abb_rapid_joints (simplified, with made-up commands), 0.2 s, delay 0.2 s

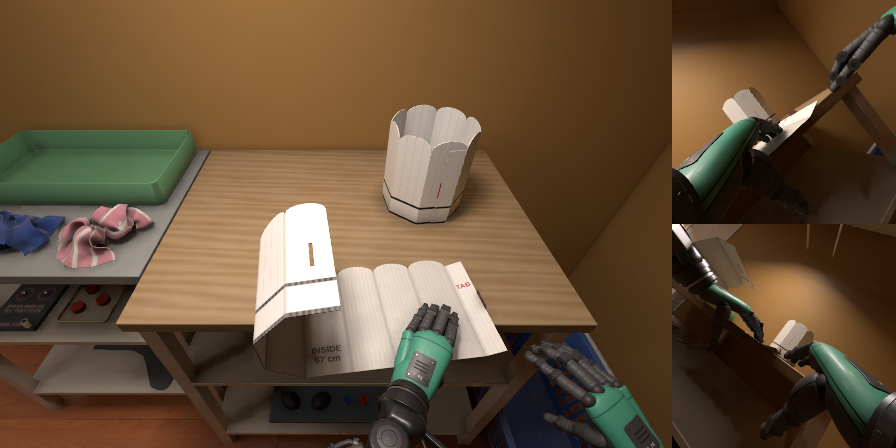R joints -30 15 27 97 132 -56 -114, 349 -331 770, 70 38 -60, 52 31 80, 96, tips 15 -12 123, 21 105 125, 4 106 126, -13 107 122, -28 105 102. L joints 24 10 -75 89 119 42 -94, 417 -179 769, 58 -34 -74, -64 37 -68, 96, tips 15 12 123, 21 -108 123, 4 -109 124, -13 -108 121, -28 -104 102. Torso joints 258. Base. Head 0 36. Camera 134 0 1318, 74 0 -67, 0 -100 0
T_ROB_R: MoveAbsJ [-29.9,15.3,26.8,97.3,132.0,-56.3,-114.1], v10, fine, tool0;
T_ROB_R: g_MoveTo 96.0;
T_ROB_R: Set_thumb [15.2,-12.1,122.9];
T_ROB_R: Set_index [21.3,104.7,124.6];
T_ROB_R: Set_middle [3.9,106.3,125.5];
T_ROB_R: Set_ring [-12.7,107.3,121.6];
T_ROB_R: Set_little [-28.1,104.7,102.0];
T_ROB_L: MoveAbsJ [23.5,10.1,-74.6,89.4,119.3,41.7,-93.9], v10, fine, tool0;
T_ROB_L: g_MoveTo 96.0;
T_ROB_L: Set_thumb [15.3,12.3,123.0];
T_ROB_L: Set_index [20.9,-108.3,122.9];
T_ROB_L: Set_middle [3.8,-109.4,124.3];
T_ROB_L: Set_ring [-12.6,-107.5,121.4];
T_ROB_L: Set_little [-28.1,-104.4,102.2];
Set_torso [258.0];
Set_base [0.0,0.0,0.0];
Set_head [-0.1,36.0];

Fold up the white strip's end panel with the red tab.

T_ROB_R: MoveAbsJ [-23.6,12.2,21.6,88.4,131.3,-56.9,-120.4], v200, fine, tool0;
T_ROB_R: Set_thumb [15.2,-12.2,122.9];
T_ROB_R: Set_index [21.4,105.3,124.2];
T_ROB_R: Set_middle [3.8,106.2,125.6];
T_ROB_R: Set_ring [-12.7,107.2,121.6];
T_ROB_R: Set_little [-28.4,105.0,101.8];
T_ROB_L: MoveAbsJ [23.6,10.0,-74.6,89.1,120.4,41.6,-94.6], v20, fine, tool0;
T_ROB_L: g_MoveTo 90.0;
T_ROB_L: Set_thumb [14.8,12.6,122.8];
T_ROB_L: Set_index [20.9,-102.8,124.9];
T_ROB_L: Set_middle [3.8,-103.2,126.3];
T_ROB_L: Set_ring [-12.5,-106.3,121.0];
